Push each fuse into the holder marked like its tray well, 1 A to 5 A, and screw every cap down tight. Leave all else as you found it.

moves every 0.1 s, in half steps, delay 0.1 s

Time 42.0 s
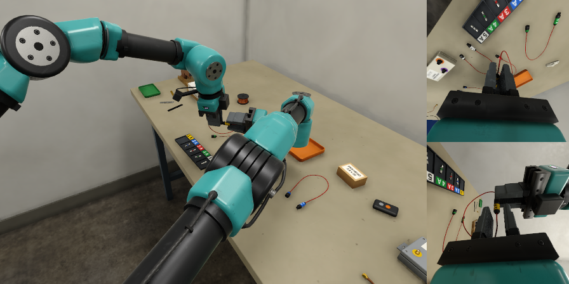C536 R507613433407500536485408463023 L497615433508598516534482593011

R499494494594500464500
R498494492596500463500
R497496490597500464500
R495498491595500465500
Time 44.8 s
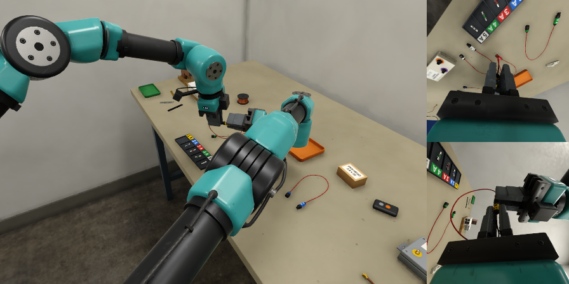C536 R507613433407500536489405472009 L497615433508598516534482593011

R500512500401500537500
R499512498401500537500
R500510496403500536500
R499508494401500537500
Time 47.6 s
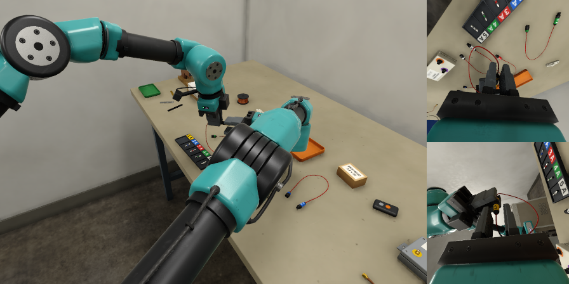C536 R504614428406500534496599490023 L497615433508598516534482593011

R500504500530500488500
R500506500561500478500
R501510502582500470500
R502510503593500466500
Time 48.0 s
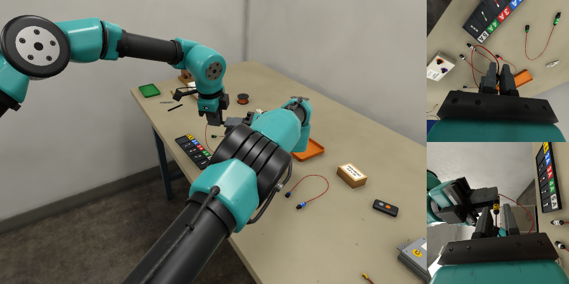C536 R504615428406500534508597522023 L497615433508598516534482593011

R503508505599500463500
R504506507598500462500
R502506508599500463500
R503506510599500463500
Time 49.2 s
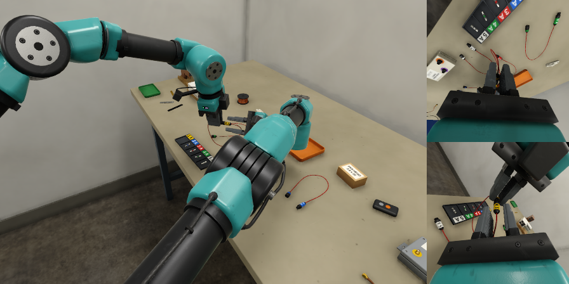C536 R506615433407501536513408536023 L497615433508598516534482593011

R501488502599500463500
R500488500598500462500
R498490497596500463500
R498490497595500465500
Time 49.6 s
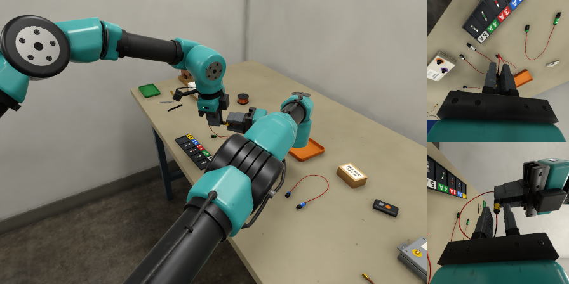C536 R506613433407500536485408464023 L497615433508598516534482593011

R497492495595500465500
R498494492594500464500
R498494492594500464500
R497496490594500464500
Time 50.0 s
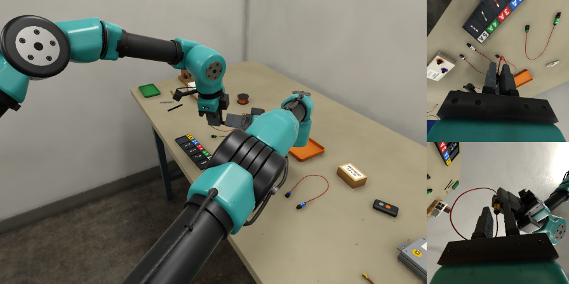C536 R506612432407500536469453418023 L497615433508598516534482593011

R497498490594500464500
R497502490591500465500
R497502490592500467500
R497504490593500466500
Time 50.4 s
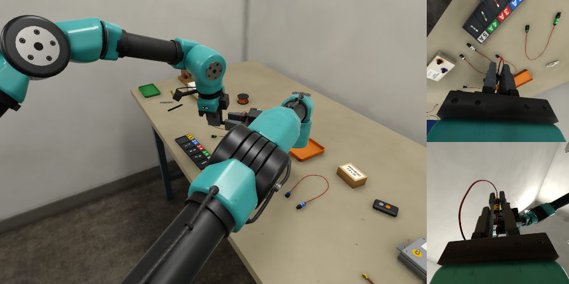C536 R505611429406499535467536413023 L497615433508598516534482593011

R496506493591500465500
R497506495569500473500
R498504497547500481477
R499502498525500491500
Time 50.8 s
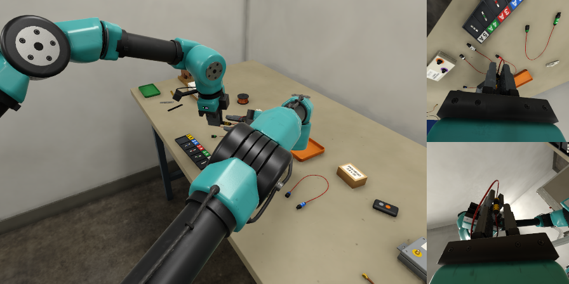C536 R505612428406499534479581445019 L497615433508598516534482593011

R500500500
hold
R500500500494500501500
R501498502469500510500
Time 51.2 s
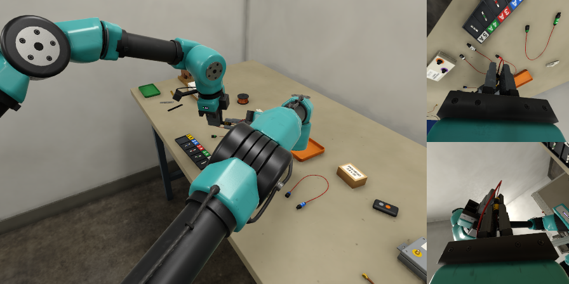C536 R505612428406499534480582447009 L497615433508598516534482593011

R503496505439500522500
R502494508419500531500
R502496508409500535500
R503496510408500536500
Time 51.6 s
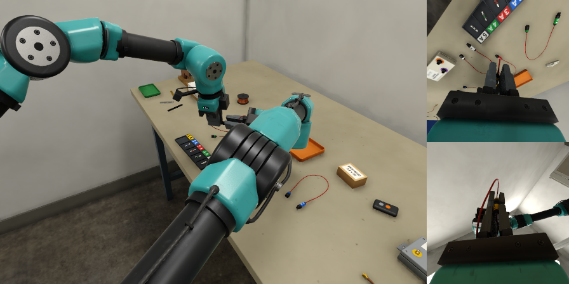C536 R505611429406499535468544416009 L497615433508598516534482593011

R503498510409500535500
R503500510408500533500
R503502510407502534500
R503504510406502536500
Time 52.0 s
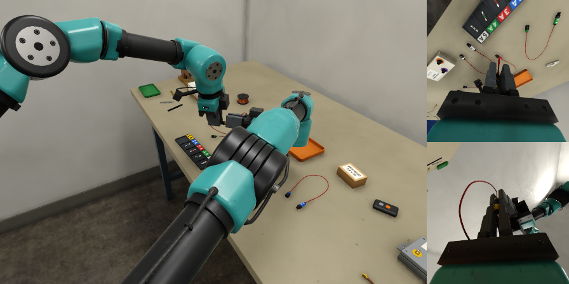C536 R506611431406500535466470411009 L497615433508598516534482592011

R504506507406500536500
R504508507405500535500
R503510505405502535500
R502510503406502536500
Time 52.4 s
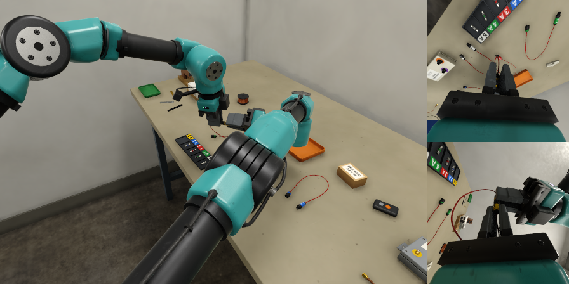C536 R506613433407500536483412455009 L497615433508598516534482592011

R501512502404500537500
R500512500403500536500
R499510498401500537500
R498508497401500537500
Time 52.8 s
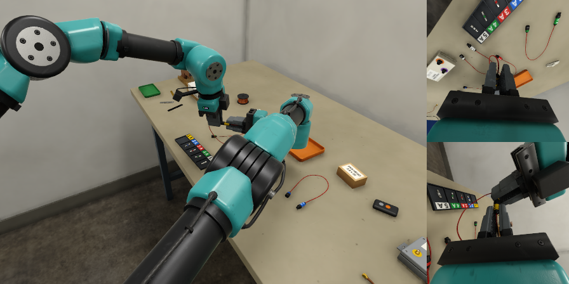C536 R506615433407501536510404527009 L497615433508598516534483592011

R497510495401500537500
R498508492400500538500
R498506492400500538500
R498504492403500536500
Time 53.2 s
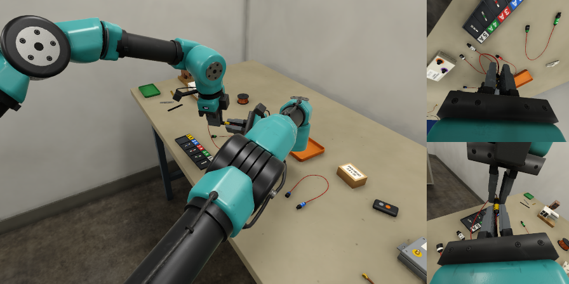C536 R506617431406501535532464587009 L497615433508598516534482593011

R497502490401500537500
R497500490401500537500
R497498490400500538500
R498496492401500537500
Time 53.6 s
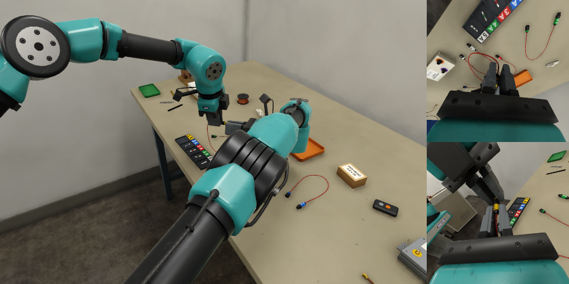C536 R505617429406501534533533588009 L497615433508598516533482593011

R498494492401500537500
R499492494401500537500
R498490497401500537500
R498490497405500535500
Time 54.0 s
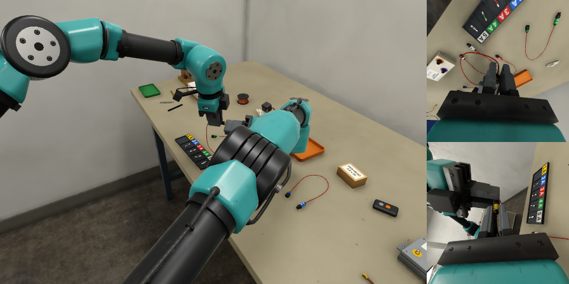C536 R504615428406500534511595530009 L497615433508598516533482593011

R499492498426500528500
R500496500452500520500
R500498500475500509500
R500500500492500502500
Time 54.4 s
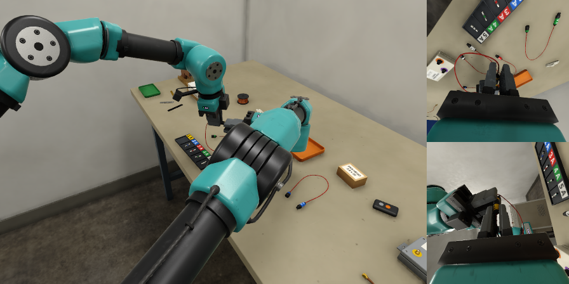C536 R504614428406500534496600491009 L497615433508598516534482593011

R500500500
hold
hold
hold
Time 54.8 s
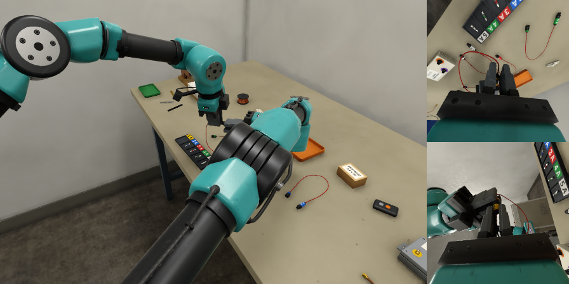C536 R504614428406500534496599490009 L497615433508598516534482593011

hold
R500500500500500500514
hold
hold
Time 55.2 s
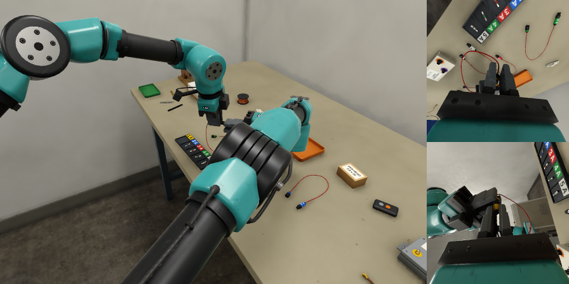C536 R504614428406500534496599490018 L497615433508598516534482593011

hold
R500500500503500498500
R500504500528500489500
R500506500559500479500
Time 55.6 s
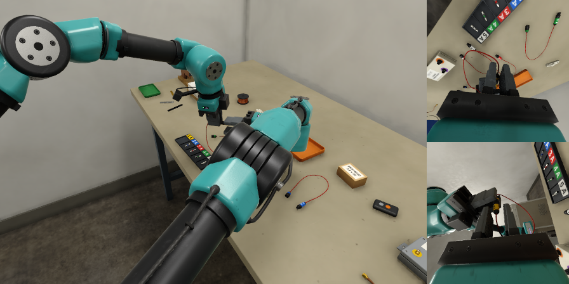C536 R504614428406500534500600499023 L497615433508598516534482593011

R501510502580500471500
R502510503591500465500
R503508505596500463500
R502506508600500462500
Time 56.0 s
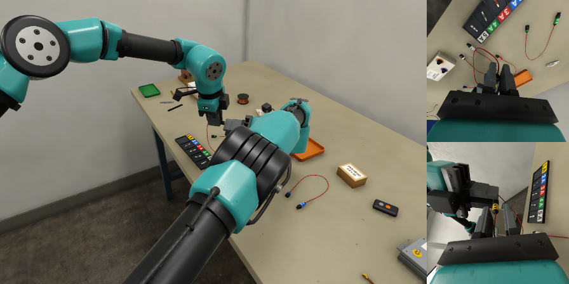C536 R504616428406501534520582553023 L497615433508598516534482593011

R502506508600500462500
R503504510599500463500
R503502510599500463500
R503502510598500462500
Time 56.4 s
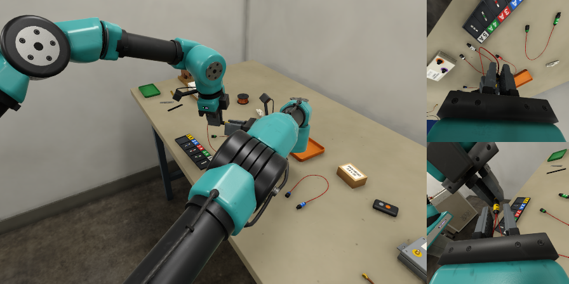C536 R505617430406501535534515593023 L497615433508598516534482593011

R505498509598500462500
R503496510599500463500
R503494510599500463500
R502492508599500463500
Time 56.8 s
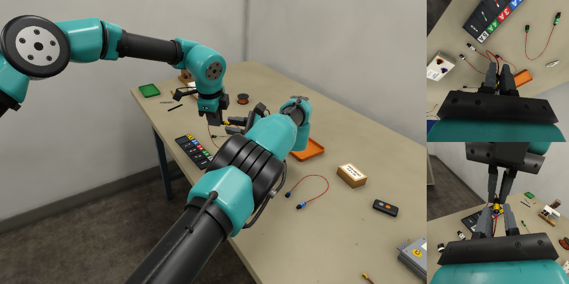C536 R506616432407502536527439575023 L497615433508598516534482593011

R503490505599500463500
R502490503600500462500
R501490502600500462500
R500490500598500462500
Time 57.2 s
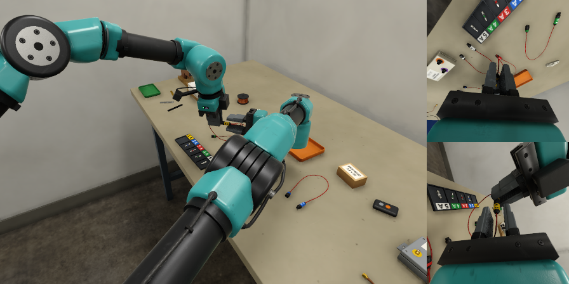C536 R506615433407501536503401510023 L497615433508598516534482593011

R498490497594500464500
R497490495594500464500
R497492495594500464500
R499492494597500464500
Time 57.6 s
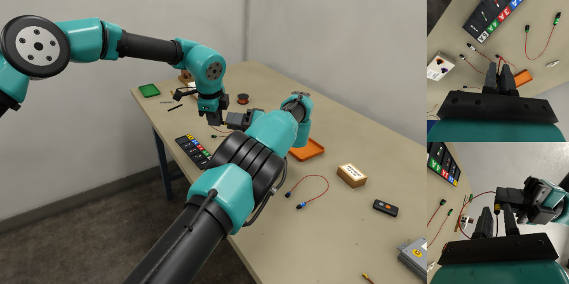C536 R506612432407500537477422442023 L497615433508598516534482593011

R498494492594500464500
R497496490592500464500
R495498491592498464500
R497500490592500464500
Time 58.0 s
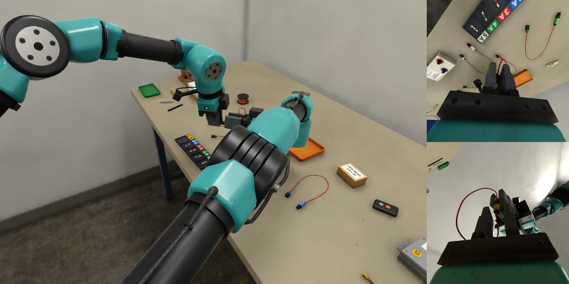C536 R505611431407499536465487407023 L497615433508598516534482593011

R497502490592500464500
R498504492592500464500
R496506493591500465500
R496506493572500473500
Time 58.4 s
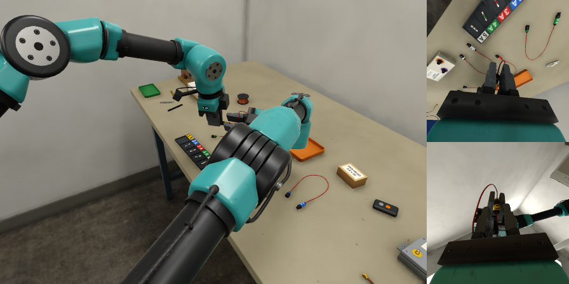C536 R505612429406499535471559424023 L497615433508598516534482593011

R498504497549500482477
R501502497526500490500
hold
R500500500
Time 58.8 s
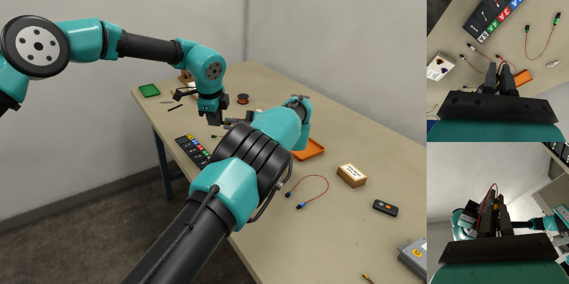C536 R504612428406499535480583448010 L497615433508598516534482593011

R500500500496500500500
R501498502472500511500
R500496504442500523500
R502496508421500530500
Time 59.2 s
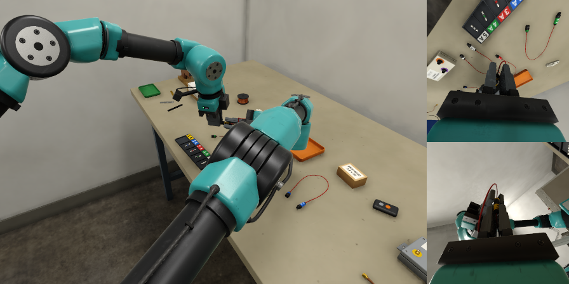C536 R504612428406499535475573436009 L497615433508598516534482592011

R503494510411500534500
R503496510409500535500
R503498510408500536500
R503500510408500536500
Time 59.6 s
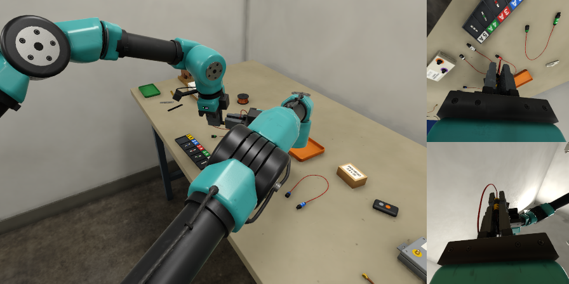C536 R505611430406499535465500406009 L497615433508598516534482592011

R503502510407500534500
R503504510407500534500
R502506508405502535500
R502508508405502535500
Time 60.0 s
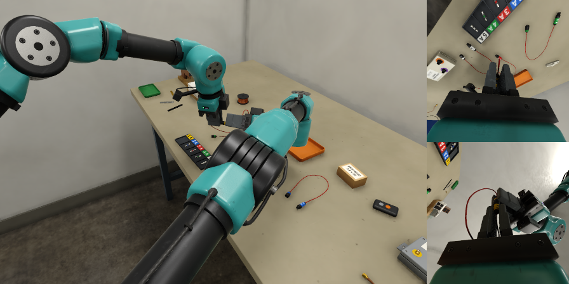C536 R506612432407500536474431433009 L497615433508598516534482592011

R501508506406500536500
R502510503406500536500
R501510502405500535500
R500512500403500536500
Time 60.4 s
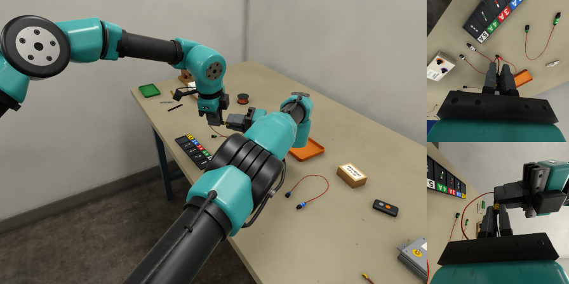C536 R506614433407500536495401488009 L497615433508598516534482593011

R499512498401502537500
R498510497401500537500
R498508497401500537500
R499508494401500537500
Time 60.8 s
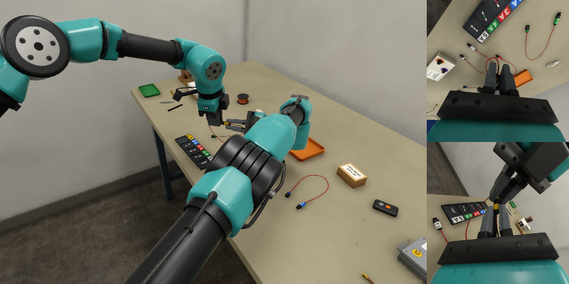C536 R506616433407501536522422559009 L497615433508598516534482593011

R498506492401500537500
R497504490401500537500
R497502490400500538500
R497500490401500537500
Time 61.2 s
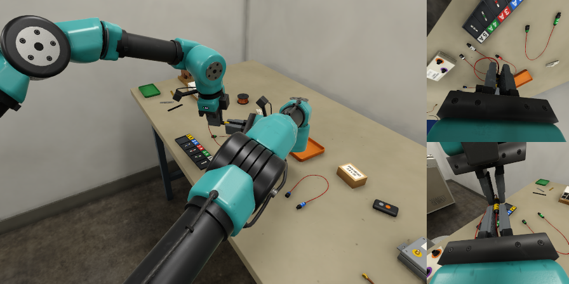C536 R505617430406501535535501594009 L497615433508598516533483593011

R497498490400500538500
R497494490400500538500
R496494493400500538500
R497492495401500537500
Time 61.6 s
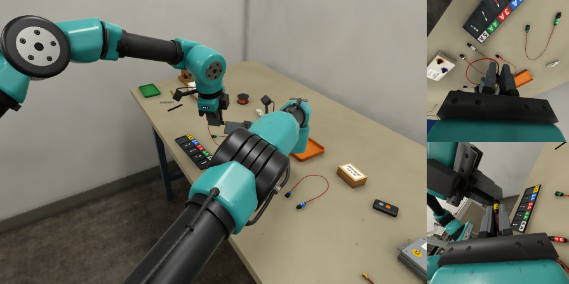C536 R504616429406501534527566571009 L497615433508598515534483593011

R498492497400500538500
R498490497401500537500
R499492498423500529500
R500494500449500519500
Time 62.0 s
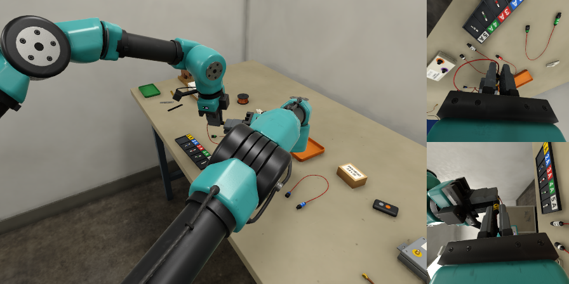C536 R504614428406500534501600502009 L497615433508598515534483593011

R500498500474500510500
hold
hold
R500500500498500501500
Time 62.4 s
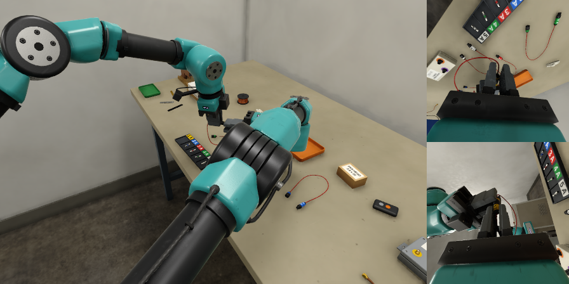C536 R504614428406500534497599491009 L497615433508599515534483593011

hold
hold
R500500500500500500513
hold
hold
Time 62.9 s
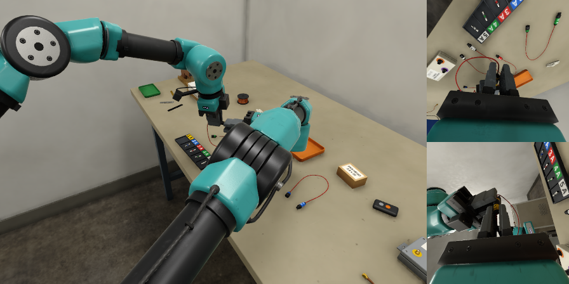C536 R504614428406500534496599490012 L497615433508598515534483593011

hold
R500500500502500499500
R500502500525500491500
R500506500553500480500
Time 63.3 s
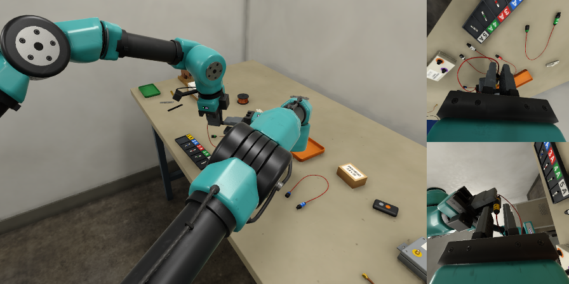C536 R504614428406500534497600491022 L497615433508598516534482593011

R501510502576500472500
R501510502589500466500
R504508503597500464500
R507506505599500463500
